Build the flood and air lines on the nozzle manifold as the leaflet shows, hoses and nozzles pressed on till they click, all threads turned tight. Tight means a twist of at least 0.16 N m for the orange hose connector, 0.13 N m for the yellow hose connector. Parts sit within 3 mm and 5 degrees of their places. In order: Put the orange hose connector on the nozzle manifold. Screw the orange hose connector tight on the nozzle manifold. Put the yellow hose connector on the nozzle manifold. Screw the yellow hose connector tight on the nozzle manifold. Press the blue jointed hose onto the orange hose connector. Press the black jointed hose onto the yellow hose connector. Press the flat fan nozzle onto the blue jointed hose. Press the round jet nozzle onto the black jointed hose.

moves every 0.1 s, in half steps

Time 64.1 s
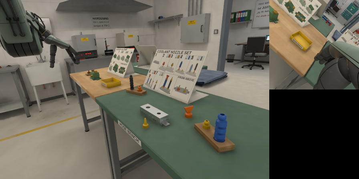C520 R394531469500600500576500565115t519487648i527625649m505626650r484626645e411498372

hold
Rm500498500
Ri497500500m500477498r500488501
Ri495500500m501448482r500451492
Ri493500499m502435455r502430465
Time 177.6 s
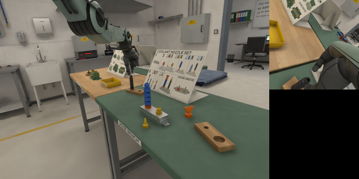C520 R490558493501600503533497594023t520527649i520585650m508552589r487549580e463486379

R500544500
R500530500
R500518500
hold
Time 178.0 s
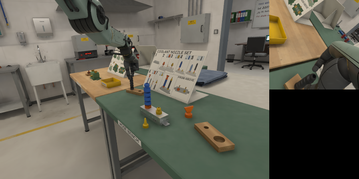C520 R490564493501600503533497594023t520527649i520585650m508552589r487549580e464484381

hold
hold
hold
Rt500505500i501495500
Rt500506500i501494500
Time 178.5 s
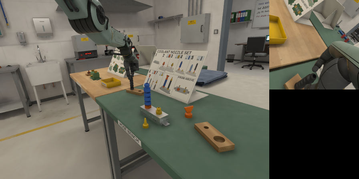C520 R490564493501600503533497594020t520529649i520583650m508552589r487549580e463484381

Rt500506500i501493500
Rt500506500i500494500
Rt500505500i500494500
Rt499505500i500494500
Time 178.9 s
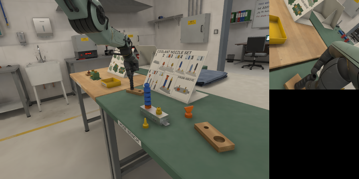C520 R490564493501600503533497594009t520536649i521576651m508553590r487549580e463484381

Rt500505500i501493500
Rt500506500i501493500
Rt500504499i500496499
Rt500507497i501492497m500500498r500500498
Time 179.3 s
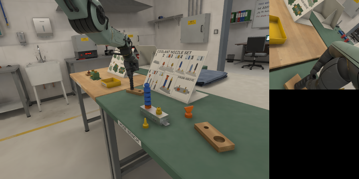C520 R490564493502600503533497594005t519538650i521572651m508553590r487549580e463484381

R501498498t500508497m500500496r500500497
R500490500t501512497i502488497r500500496
R500478500t501513497i502488497m500500496r500500496
R500466500t502514497i502487497m500500496r500500497
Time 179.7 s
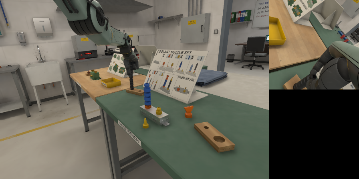C520 R490562493502600503533497594004t519539649i521571651m508553585r487549575e463485380

R500462500t502515497i502486496m500500496r500501497
R500464500t502515496i502485495m500500496r500501497
R500476500t502516495i503484494m500500497
R500488500t502517495i503483494m500500497r500501498
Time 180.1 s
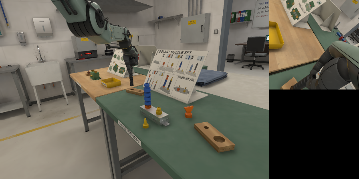C520 R490554493502600503533497594003t519540649i522571651m508553580r487550572e463487379

Rt502518494i503482494r500501498
hold
Rt502520494i503480493m500501498r500501498
R513498491500498500500
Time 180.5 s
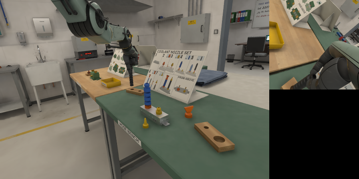C520 R490554493501600503533497594003t519540649i521571651m508554578r487551569e463487378

R537496474500496500500
R561492457502494501500
R577490444500492500500t503520493i504479492m500500498r500500499
R582488433499490502500
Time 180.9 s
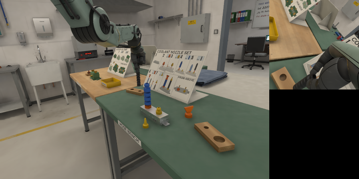C520 R502552485502600503529496596003t519540649i522571651m508554577r487551569e468492371

R576488426499490502500
R568488420500490500500
R559488413500490500500
R550486407497492501500
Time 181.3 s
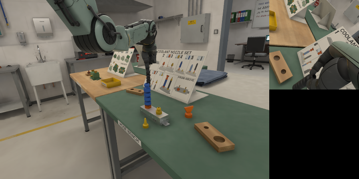C520 R519549464501600504520496598003t519540649i523571651m508554576r487551568e474499359

R543486403497492501500
R538486400499490502500
R532488398497490501500
R526488397497492501500
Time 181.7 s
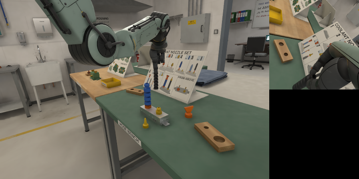C520 R527546442501600504514496599003t519540649i523571651m508554576r487551568e474506345

R522488397497492501500
R514488395497490501500t504520494
R505488395497490501500
R493488396497490501500
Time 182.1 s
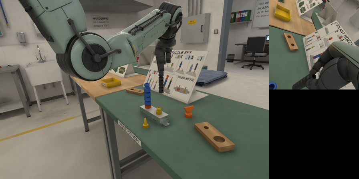C520 R530543419501600505507495600003t520540649i523571651m508554576r487551568e472512332

R482488397497490501500
R474490403496492503500
R471492414496492503500
R475494432497494501500
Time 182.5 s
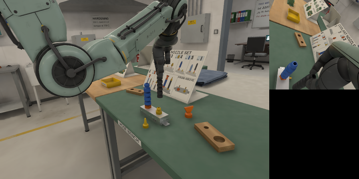C520 R524540398501600504500496600003t520540649i523571651m508554576r487551568e464516321

R482496451497496501500
R489500472
R495500491498498504500
Rt505521494i502480493
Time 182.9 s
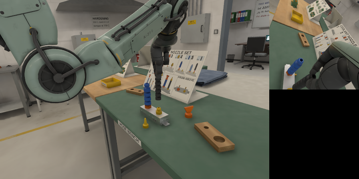C520 R522540393500600504499496600003t520540649i523571651m508554576r487551568e461517318

hold
hold
R499520497498500499500
R499540497499500497500
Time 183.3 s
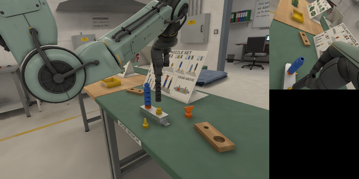C520 R522541393500600503498497600003t522540649i522571651m508554575r487551568e461517317

R498544499499500497500t502520493
R500538500
R500528500
R500518500
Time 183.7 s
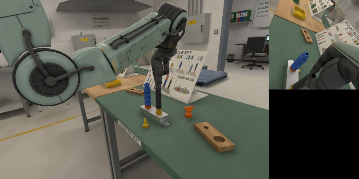C520 R522550393501600503498497600003t522541649i522572651m508554575r487551568e458517316

R500516500
R498518499
R498518499t501519493
R498524499
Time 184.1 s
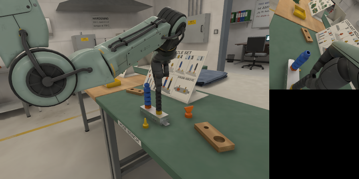C520 R522552393502600504498496600003t522541649i522572651m508554575r487551568e457517315

R500532500
R499538497t499519494i503479492
R499538497t499516495i502483494
R501536498497500501500t499511497i502488496m500500502r500500501
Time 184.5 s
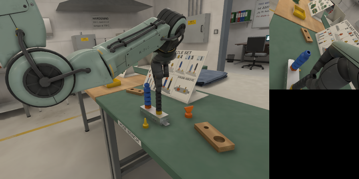C520 R522553393502600504498496600003t521540649i521571651m508554575r487551568e457517315

R501524498t499508498i502491497m500499504r500499503
R500512500m500499505r500499504
R502502501
R500494500i501490498m500500504r500499503
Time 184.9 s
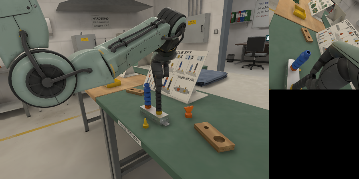C520 R522553393502600503498497600003t521539649i522572650m508553580r487550571e457518315

R500492500
R500494500t499511497i501489497
Rt500513497i502488496m500500499
Ri502487496r500500499
Rt500511497i502490497
Rt500503499i501497499m500500501
R500498500t500499500i500501500r500500501
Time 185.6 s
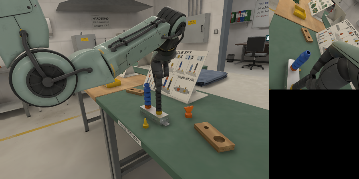C520 R522552393502600503498497600004t521539649i522572651m508553582r487549572e457518315

R500498500500498500500r500500501
R500492500t500499500
R501470498500498500500i500501500
R504454500502498501500t500497499i499503499
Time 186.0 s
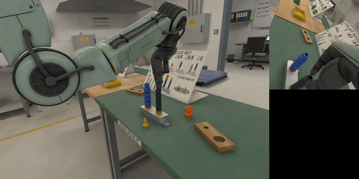C520 R522549393502600503497497600006t521537649i521573651m508553583r487549573e458517316

R530482503501496503500t500494499i499508499m500500502r500500502
R560522505501492503500t499491499i499509499m500500503r500499504
R574550508502492501500t499492500i499508500r500499505
R578560509502494501500t499496500m500500503
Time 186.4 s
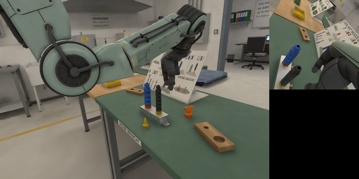C520 R535553394500600505492495600020t520528649i520582650m508553586r487548578e468515320

R574564508502494501500t499500500r500500502
R571562506503492499500m500500502r500500501
R566556506503494499500m500500502r500500501
R560548505503496499500
